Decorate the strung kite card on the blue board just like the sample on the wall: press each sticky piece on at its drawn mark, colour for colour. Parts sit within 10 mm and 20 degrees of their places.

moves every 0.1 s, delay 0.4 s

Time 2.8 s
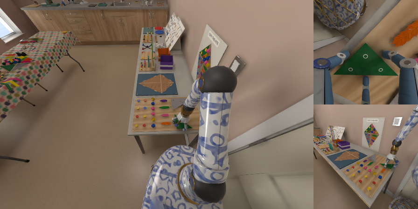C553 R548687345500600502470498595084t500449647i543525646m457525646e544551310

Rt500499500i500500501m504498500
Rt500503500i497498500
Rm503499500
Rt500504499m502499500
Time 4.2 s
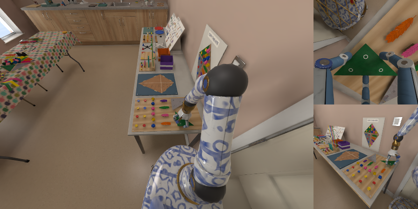C553 R548675345500600500470499596074t500455646i539522647m462522647e543544302

hold
B500501499
B499503498
B498506496
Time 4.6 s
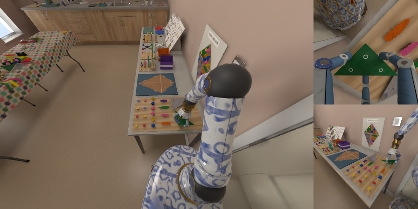C553 R548673345500600500470500596074t500455646i539522647m462522647e543543300

R500500500500500499500 B496510494
B495513492
B494516491
B494518489
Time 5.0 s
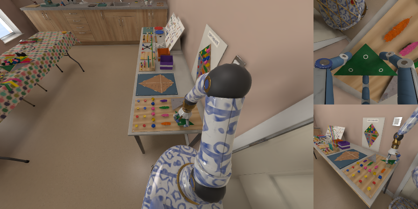C553 R548674345500600500470500596074t500455646i539522647m462522647e543543300

B493521487
B491524485
B490527483
B490530482
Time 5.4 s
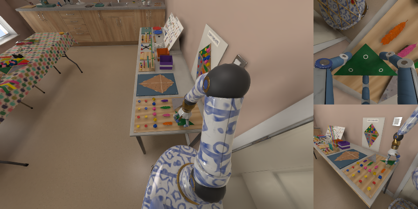C553 R548674345500600500470500595074t500455646i539522647m462522647e543543300

B489532480
B488534479
B487536478
B487539477
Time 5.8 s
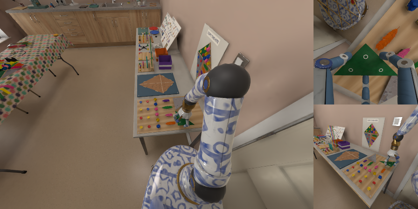C553 R548674345500600500470500596074t500455646i539522647m462522647e543543301

B487541475
B486541474
B485542473
B485544473
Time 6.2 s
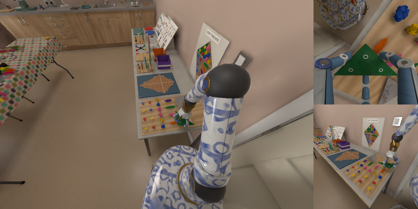C553 R548674345500600500470500596074t500455646i539522647m462522647e544543301

B485545473
B485546472
B484546472
B484547471
